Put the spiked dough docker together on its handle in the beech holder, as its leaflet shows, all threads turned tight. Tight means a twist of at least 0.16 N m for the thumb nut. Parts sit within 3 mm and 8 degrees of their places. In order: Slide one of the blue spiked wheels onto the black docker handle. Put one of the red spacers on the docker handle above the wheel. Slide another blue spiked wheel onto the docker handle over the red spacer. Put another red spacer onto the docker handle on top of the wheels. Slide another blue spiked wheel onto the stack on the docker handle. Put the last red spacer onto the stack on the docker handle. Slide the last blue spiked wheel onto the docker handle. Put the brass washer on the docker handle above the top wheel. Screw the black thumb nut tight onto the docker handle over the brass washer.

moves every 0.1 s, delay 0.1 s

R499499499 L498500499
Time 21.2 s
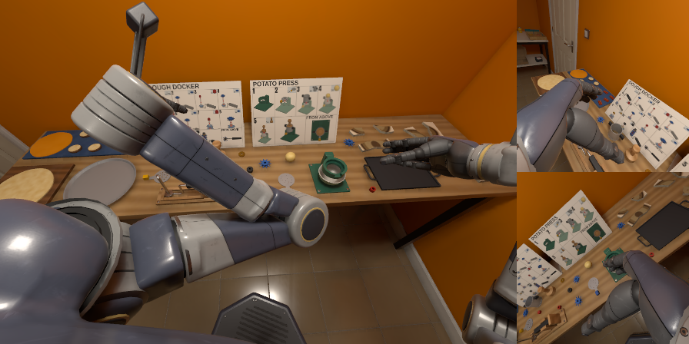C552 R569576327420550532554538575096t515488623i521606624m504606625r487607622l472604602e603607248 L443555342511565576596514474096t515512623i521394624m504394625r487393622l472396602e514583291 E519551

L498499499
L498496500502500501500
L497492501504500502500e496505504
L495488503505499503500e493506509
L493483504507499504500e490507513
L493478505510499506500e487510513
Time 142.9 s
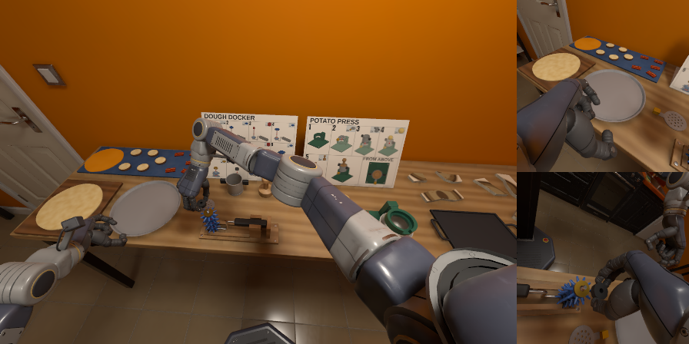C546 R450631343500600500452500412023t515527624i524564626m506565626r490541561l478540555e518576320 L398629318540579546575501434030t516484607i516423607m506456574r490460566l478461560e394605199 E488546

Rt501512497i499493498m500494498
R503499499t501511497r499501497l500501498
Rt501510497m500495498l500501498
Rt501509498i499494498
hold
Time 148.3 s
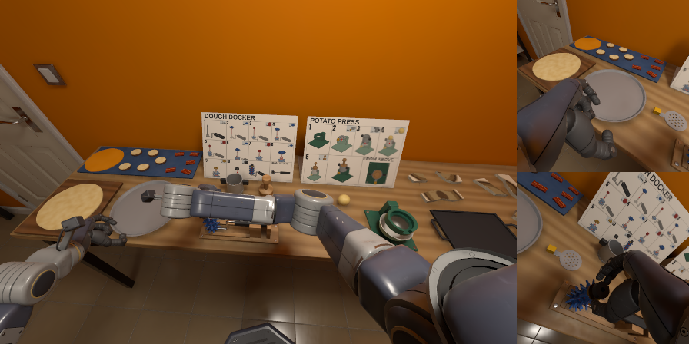C546 R455635340500600500494500600035t515522624i524572626m506572625r490542559l478541553e537598316 L398629318540579546575501434030t516484607i516423607m506456574r490460566l478461560e394605199 E488546

R502500499500449500500m500499500e545498504
R501499499500449500500r500500502l500500502
R501499499500450501500r500500502
R501499500500453501500r500500502e522488505
R501498501500456501500r500500502l501500502
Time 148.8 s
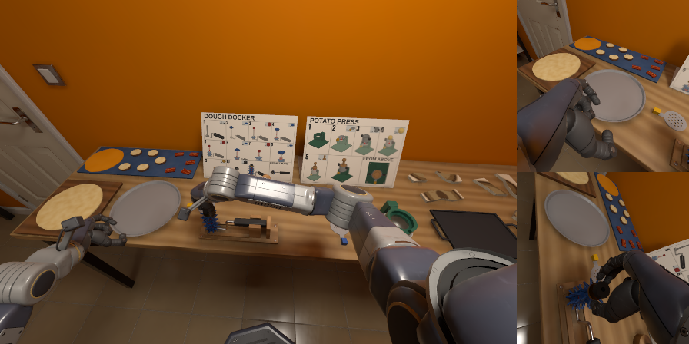C546 R455635340501600501411500545035t515522624i524572626m506572625r490541564l478540557e555595318 L398629318540579546575501434030t516484607i516423607m506456574r490460566l478461560e394605199 E488546

R501498500499457501500e501486507
R501499500499457501500
R501499500500457500500r500499501l500499501
R501499500500454500500
R501498500500451500500e459484507
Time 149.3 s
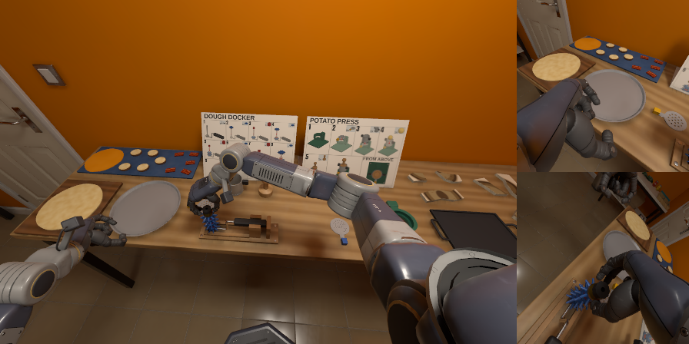C546 R455635340501600501407501463035t515522624i524572626m506572625r490540566l478539560e548589321 L398629318540579546575501434030t516484607i516423607m506456574r490460566l478461560e394605199 E488546

R500499499499456501500
R500498499500465501500
R502499498500474500500
R503499499500481500500
R502500500501489500500
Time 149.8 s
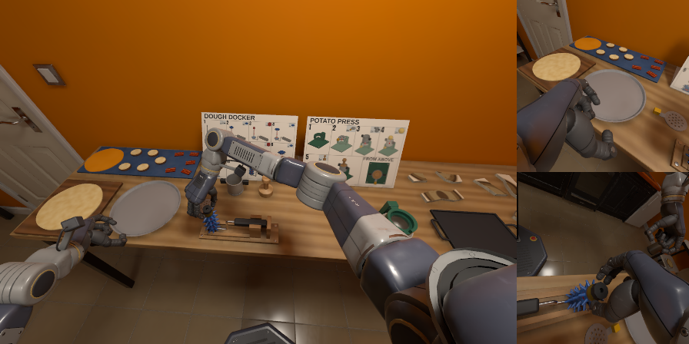C546 R455635340500600500443499418035t515522624i524572626m506572625r490540566l478539560e530582322 L398629318540579546575501434030t516484607i516423607m506456574r490460566l478461560e394605199 E488546

hold
hold
hold
Rt500505500i500494500m500496500
hold
R502499499500501500500i500494500m500496500
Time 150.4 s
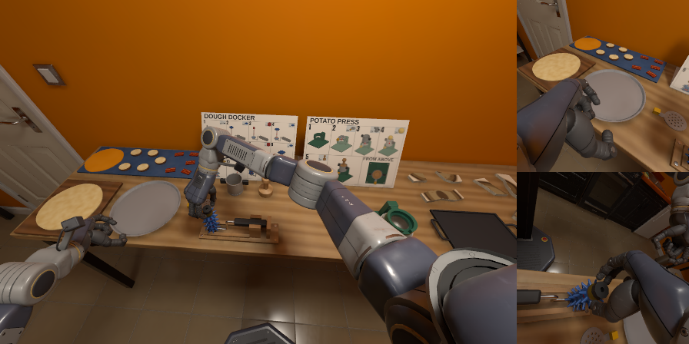C546 R455635340500600501448500414030t515524624i524569626m506570625r490540566l478539560e528582322 L398629318540579546575501434030t516484607i516423607m506456574r490460566l478461560e394605199 E488546

Rt500504500m500496500
R502499499500502500500t501507499i499495499m500497499
R501500499500505500500t503523493i498487496m499490496r500500498l501501498
R501500499500517500500t505536484i497481492m499484492r500500497e520506502
R502499499500531500500t504532486i497482493m499486494r500500497l501501497
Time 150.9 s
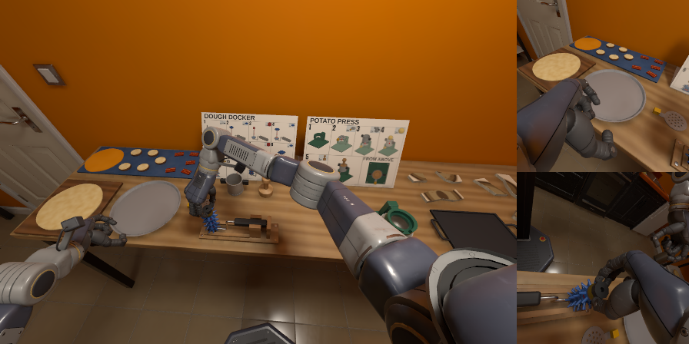C546 R455635340500600501442501419021t514529624i524565625m506565624r490540565l479539559e533583322 L398629318540579546575501434030t516484607i516423607m506456574r490460566l478461560e394605199 E488546

R502499499500542501500t504530488i497482494m500487495r500500497
R502499499500547501500t504527490i497483495m500488496r500500497l500500498e546515496
R501499498500547501500t504524492i498485496m500489497r500500497l500500498
R501500498500544500500t504519494i498488496m500492497r500500497l500500498
R501500499500542500500t504514496i499491497m500494498r500501497l500501498e517508494
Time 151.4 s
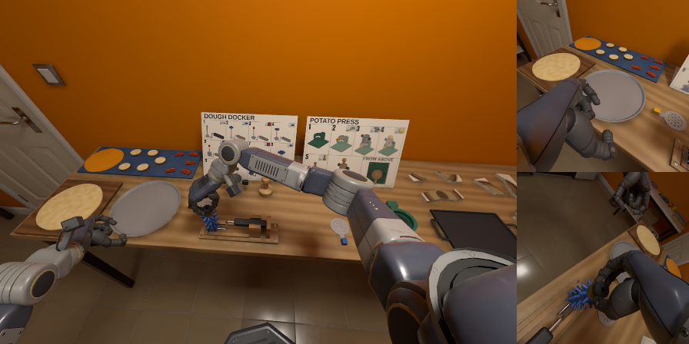C546 R455635340500600501400500494021t513529624i524564626m506565625r490540560l479540555e554590321 L398629318540579546575501434030t516484607i516423607m506456574r490460566l478461560e394605199 E488546

R501500499500542500500t504510498i499493498m500496499l500501498
R501500499500542500500t503507498i499495498m500498499r500501498l500501498
R501500499500543500500t503506499i499495499r500501498l500501498
R501500499500544500500
R501500499500547500500t503510498i499493499m500496499r499501500e472508498
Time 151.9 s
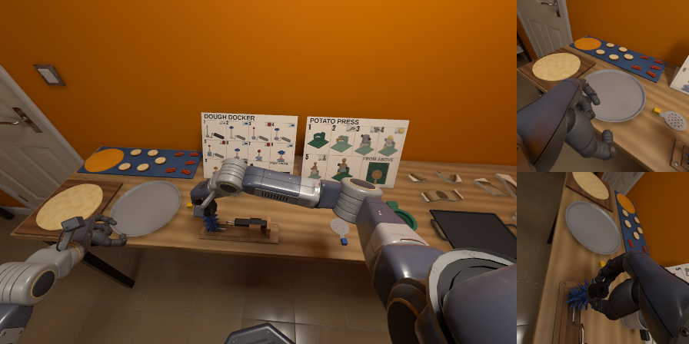C546 R455635340499600500427500568023t514527624i524565626m506565625r490542557l478542552e553595318 L398629318540579546575501434030t516484607i516423607m506456574r490460566l478461560e394605199 E488546

R501500499500550499500t503516495i498490497m500494498
R501500499500551499500t503515496i498491497r500501500e454502497
R501500500500551499500t503514497m500495499r500501499
R501500500500547499500t503513497
R502500498500540499500i499491498e459496492
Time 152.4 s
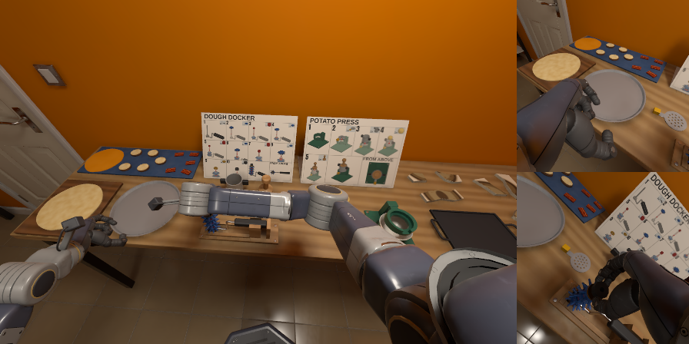C546 R455635340499600500503500600022t514528624i524564625m506565625r490543556l478542551e531597315 L398630318540579546575501434030t516484607i516423607m506456574r490460566l478461560e394605199 E488546

R502500498500526499500t503512497i499492498m500496499
Rt503510498i499493499m500497499
R502500498500502499500t503508498i499494498
Rt503506499i499495499m500498500
R502500499t502505499m500499500r500500501l501499501
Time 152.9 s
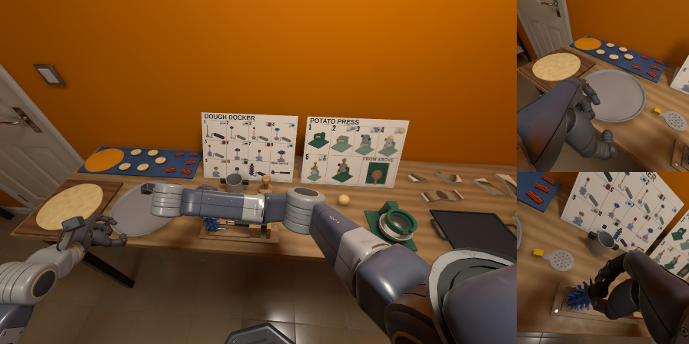C546 R455635340499600501534500594022t515527624i524564626m506565625r490543556l478542551e524596314 L398629318540579546575501434030t516484607i516423607m506456574r490460566l478461560e394605199 E488546

Rt501504499i499496499r500499502
Rt500502500i500498500r500500501l500500501
Rt499500500i500501500m500500499r500500499l500501499
R501500499500499500500t500499500i500502500m500502500
R501500499500498500500t500497500i500503500m500504500l500500499
R501499499500488500500t500496499i500504499m500504500
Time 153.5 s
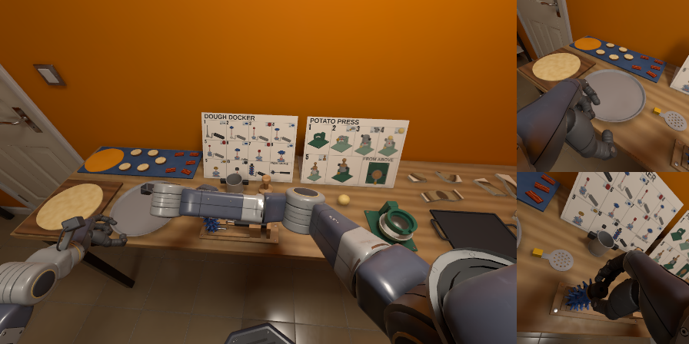C546 R455635340500600500532500595027t515525625i525567626m506567625r490542557l478542551e524596314 L398629318540579546575501434030t516484607i516423607m506456574r490460566l478461560e394605199 E488546

R501499499500476500500t500496500i499506499m500505500r500499502l500499503
R502499500500464500500r500499506e535501509
R502500499500455500500i499502500r500499506l501498504
R502499499500451500500r500499503l501499504e546499506
R502499499500450500500r500500502l500500503
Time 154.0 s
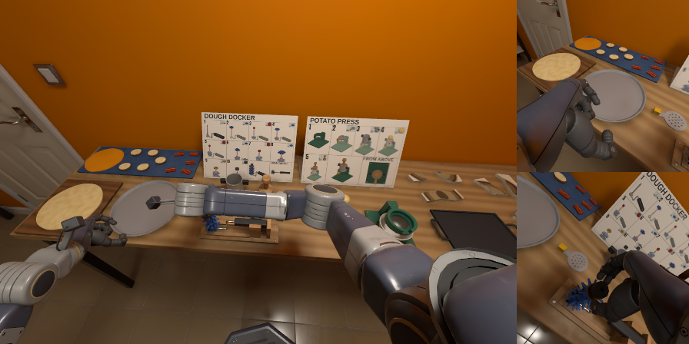C546 R455635340500600500472500596036t515521625i524572625m506572625r490541562l478540555e543596318 L398629318540579546575501434030t516484607i516423607m506456574r490460566l478461560e394605199 E488546

R501499500500451501500r500500502l500500503e538493503
R501499499500453501500r500500502
R501498500500455501500r500500502
R501498500499458501500r500500502l501500501
R501498500499460501500e501487506
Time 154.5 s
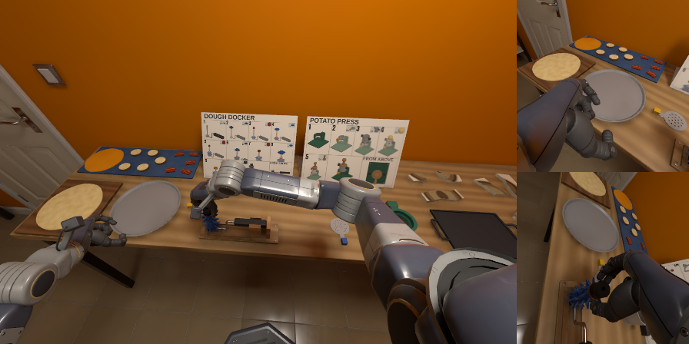C546 R455635340501600500405500530036t515521625i523572625m506572625r490541565l478539559e557592320 L398629318540579546575501434030t516484607i516423607m506456574r490460566l478461560e394605199 E488546

R501499500500460501500
R501499500500459500500
R500499500500457500500
R500499500500453500500e462488506
R501499499500455501500
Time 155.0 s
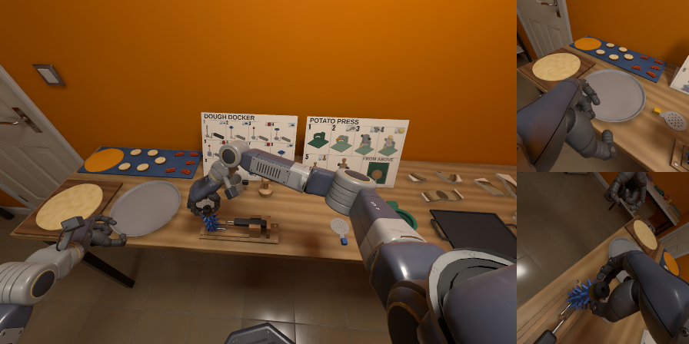C546 R455636340501600500409501460036t515521625i523572625m506572625r490541566l479539559e545587323 L398629318540579546575501434030t516484607i516423607m506456574r490460566l478461560e394605199 E488546

R500498499500463501500
R501499498500472500500
R502499499500478500500
R502499499501486500500 L502499499
hold
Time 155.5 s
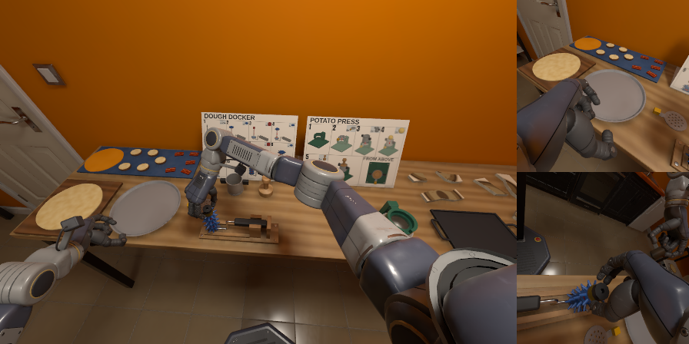C546 R455635340499600500446499416036t515521625i523572625m506572625r490541566l479539559e529581322 L398629318540579546575501434030t516484607i516423607m506456574r490460566l478461560e394605199 E488546

hold
hold
Rt500502500i500499500m500499500
Rt500506500i500495500m500495500
hold
R501500499500501500500t500505500i500495500m500495500
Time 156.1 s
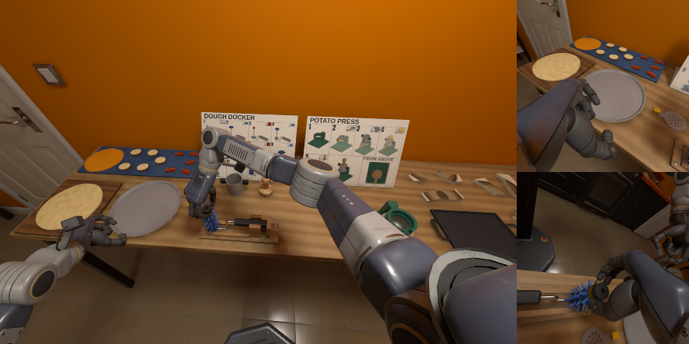C546 R455635340500600501448500415028t515525625i523568625m506568625r490541566l479539559e529581322 L398629318540579546575501434030t516484607i516423607m506456574r490460566l478461560e394605199 E488546

Rt500504499i500499500m500499500
R501499499500502500500t501517495i499493498m500494497r500500498l500500498
R501499499500505500500t502522492i499491497m499491496r500500497
R502499499500517500500i499491497m499490496l500500497e521504503
R501499499500531501500t502523492i499488496m499487495r500500497
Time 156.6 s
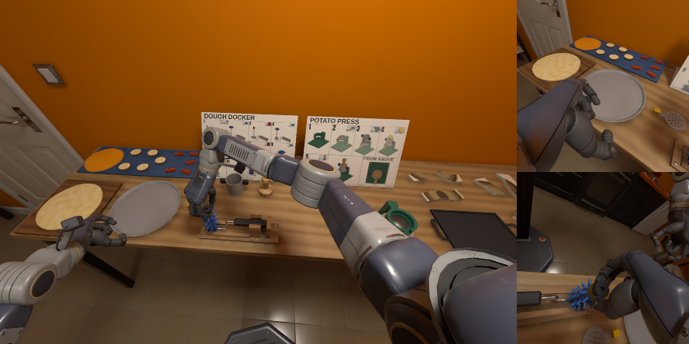C546 R455635340500600500441501419021t515530624i524566625m506567625r490541564l479540558e534582323 L398629318540579546575501434030t516484607i516423607m506456574r490460566l478461560e394605199 E488546

R502499499500541501500t502524491i498487496m500486495r500500497l501501498
R502499499500547500500t503526491l501501498e544513497
R501499498500547500500t503525491i498489497m500487495r500500497l500501498
R501499498500544501500t504526491l500500498
R501499498500542501500r500501497l500500498
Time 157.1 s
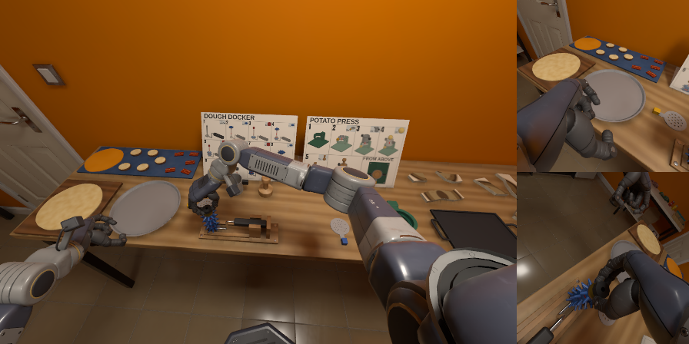C546 R455635340500600501401500487021t514530624i523564625m507566625r490541560l479541554e555588321 L398629318540579546575501434030t516484607i516423607m506456574r490460566l478461560e394605199 E488546

R501499499500541500500t504522492i499490497m499488495l500501498e508504497
R500499499500541500500t504519493i499491497m499490496r500501498l500501498
R501499499500543500500t503517495i499492498m499491497
R501499499500545500500t503515495i498493498r499501499
R501499500500547500500t502515496i499494498m500492497e471508498
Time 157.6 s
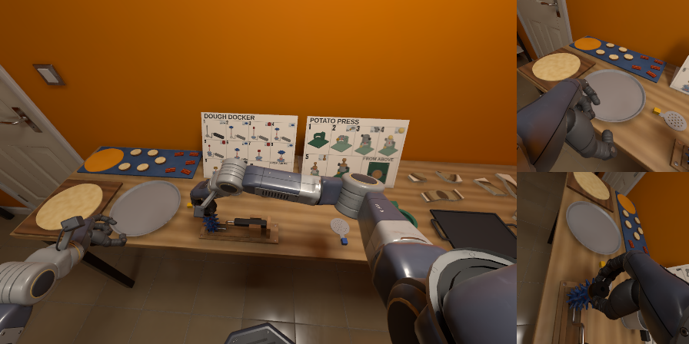C546 R455635340500600500421500562021t515530624i524565625m506566625r490542557l478542551e553592320 L398629318540579546575501434030t516484607i516423607m506456574r490460566l478461560e394605199 E488546

R501500500500550500500t502514496r499501499
R501500500500551499500t502515496i499493498r500501499e454503497
R501499499500551499500t503517495m499491497
R501499499500547499500t503518494i498492498m499490496
R502500498500540499500e459497491
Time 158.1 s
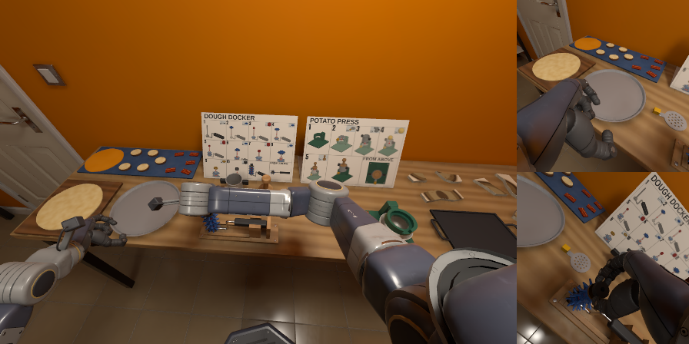C546 R455635340499600500503500600021t515529624i524565625m506566625r490543556l478542551e531595317 L398629318540579546575501434030t516484607i516423607m506456574r490460566l478461560e394605199 E488546

R503499498500526499500
Rt503519494i499491497
hold
hold
Rt502520493i499490497m500490496
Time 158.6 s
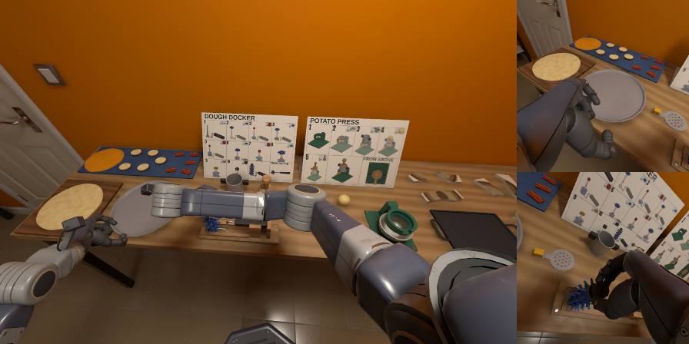C546 R455636340499600500533500594021t516529624i524565625m506566625r490543556l478542551e525594315 L398629318540579546575501434030t516484607i516423607m506456574r490460566l478461560e394605199 E488546

Rt501518495i499492498m500491497
Rt500507498i499497499m500496499
Rt500499500i500501500m500501500
R502499500500499500500t500498500i500502500m500502500
R502499500500498500500t500497500i500503500m500503500
R501499499500489500500t500497500i500504500m500504500
R501500499500477500500t500497500
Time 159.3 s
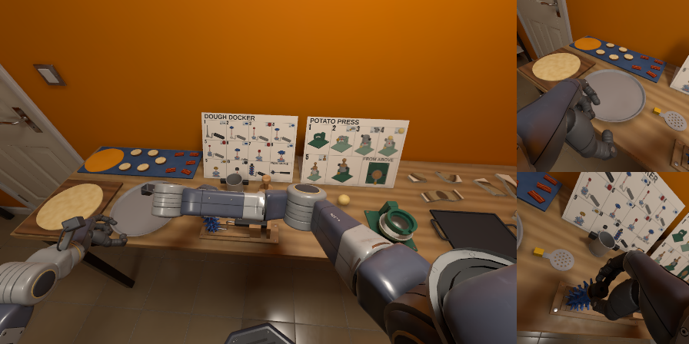C546 R455636340500600500525500597029t516525624i524569625m506569625r490543556l478542551e527594316 L398630318540579546575501434030t516484607i516423607m506456574r490460566l478461560e394605199 E488546

R501500499500464500500t500497500r500500501e534500509
R502499499500455500500i500501500r500499502l500499504
R502499499500451500500t499498500i500501500r500498506l500499503e547497507
R501499499500449501500m500501500r500499504l501498506
R501499499500451501500i500501500r500497504l501499504
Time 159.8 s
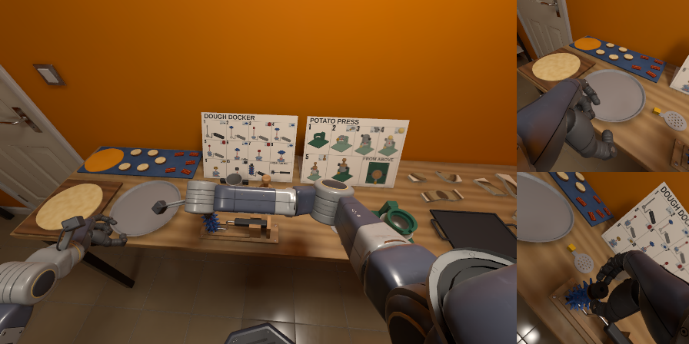C546 R455636340501600500454500589034t516522624i524571625m506571625r490541560l478540554e548593320 L398629318540579546575501434030t516484607i516423607m506456574r490460566l478461560e394605199 E488546

R501499499500453501500r500498503l500500503e529489503
R500499499500456501500r500499503l500500502
R500498500500459501500
R501499500499461500500e501488505
R501499500499461500500r500501502l500500501
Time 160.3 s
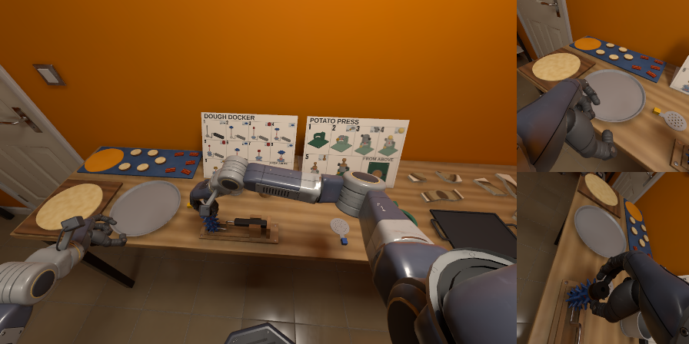C546 R455636340501600501403500524035t515522624i524572625m506572625r490539564l478539559e557587322 L398629318540579546575501434030t516484607i516423607m506456574r490460566l478461560e394605199 E488546

R500498499499460501500
R500499499500457501500
R501499499500453500500e463492504
R501499499500455500500
R500498499500462501500
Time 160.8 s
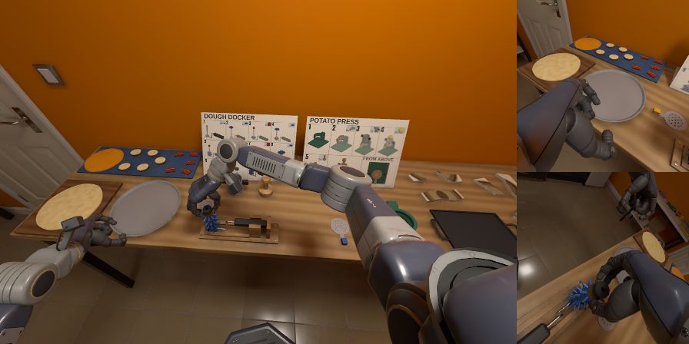C546 R455636340500600500421500439035t515522624i524572625m506572625r490540566l478539560e541584323 L398629318540579546575501434030t516484607i516423607m506456574r490460566l478461560e394605199 E488546

R501499499500471501500
R501499499500478500500
R502499499501486500500
R501499499501494500500
hold
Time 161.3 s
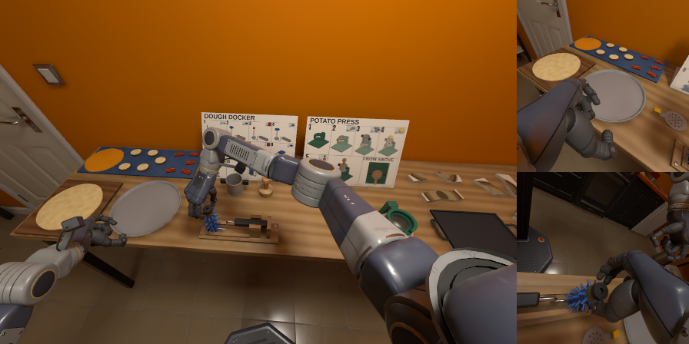C546 R455635340499600500447500415035t515522624i524572625m506572625r490540566l478539560e529581322 L398629318540579546575501434030t516484607i516423607m506456574r490460566l478461560e394605199 E488546

hold
hold
Rt500504500i500496500m500496500
hold
R502499499500501500500t500504500i500496500m500496500
Rt500504500i500496500m500496500
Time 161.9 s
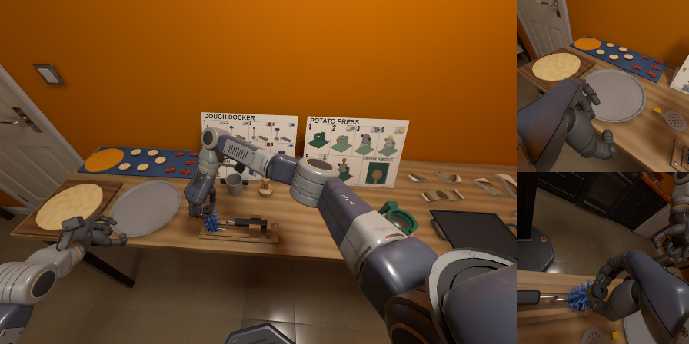C546 R455635340500600500447500415027t515526624i524567625m506568625r490540566l478539560e529581322 L398629318540579546575501434030t516484607i516423607m506456574r490460566l478461560e394605199 E488546

R502500499500502500500m500496500
R501500499500505500500t500504499i499499500m500499500e506499501
R501500499500517500500t502520494i498492498m500492497r500500498l501500498e521504503
R502500499500531500500t504534486i498485495m499485493r500500497
R502500499500541500500t505536484i498482493m499483492l501500497
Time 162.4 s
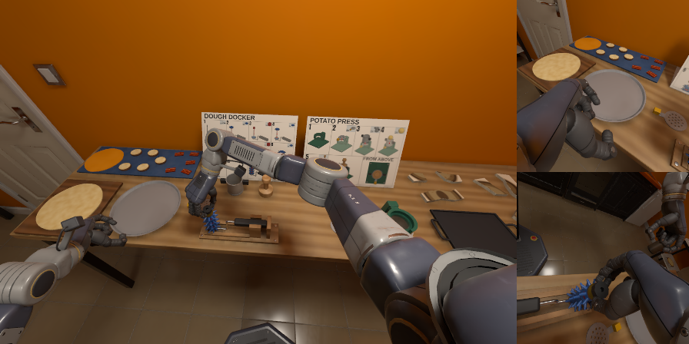C546 R455635340501600500421501438021t514530623i524566625m506565625r490540564l479540558e539583323 L398629318540579546575501434030t516484607i516423607m506456574r490460566l478461560e394605199 E488546

R502499499500547501500t505534485i497481493m499482492r500500497e545511497
R501499498500547501500t505532487i497482494m500483493r500500497l501500498
R501499498500544501500t505528489i497484495m500485494r500500497l500500498
R500499498500541500500t505525491i498487496m500488495r500500497l500500498
R500499499500540500500t504520493i498490497m499490496l500500498e508503498
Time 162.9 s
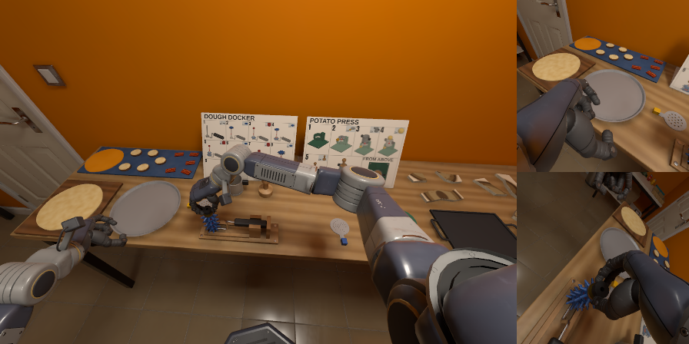C546 R455636340500600500401500510020t514530624i525565625m507565625r490540560l479540555e557586322 L398629318540579546575501434030t516484607i516423607m506456574r490460566l478461560e394605199 E488546

R501500499500540500500t504514496i498493498m499493498r500501497l500501498
R501500499500541500500t504511497i498494498m499495498l500501498
R501500499500542500500t503510497l500501498
R501500500500545500500r499501499e474507499
R501500500500549500500t503515496i498491498m500493498l500501499
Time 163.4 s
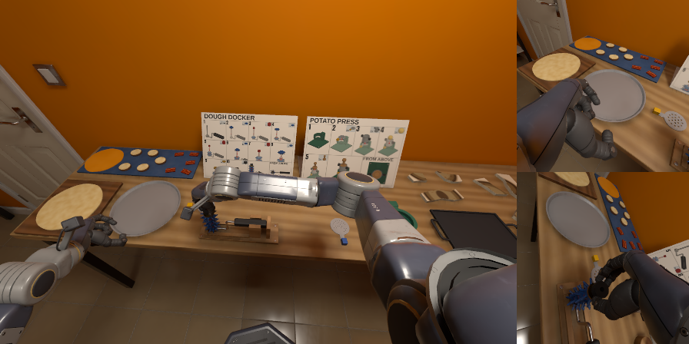C546 R455636340499600500437500578022t515529624i524566625m506565625r490541557l478541552e551590321 L398629318540579546575501434030t516484607i516423607m506456574r490460566l478461560e394605199 E488546

R501499500500551499500t504523492i498487496m500489496r500501499e456504498
R501499499500551499500t504528490i498485495m500487495r500502499
R501499499500547499500t504527490
R502500499500542499500t504526491m500488495e457499491
R502499498500529499500t503523492i497487496m500489496
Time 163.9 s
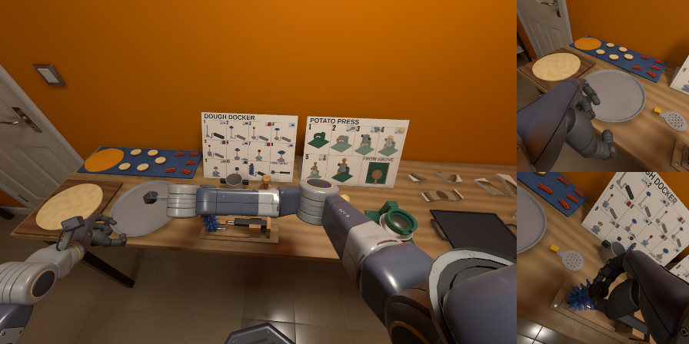C546 R455636340499600501527500596020t515529624i525565625m506564625r490543556l478542551e528592317 L398629318540579546575501434030t516484607i516423607m506456574r490460566l478461560e394605199 E488546

R502499498500513499500t503520494i498489497m500491497
Rt503517495i498491498m500492497
Rt502514496i498492498m500493497
Rt502511497i498493498m500494498
Rt501506499i499496499m500497499
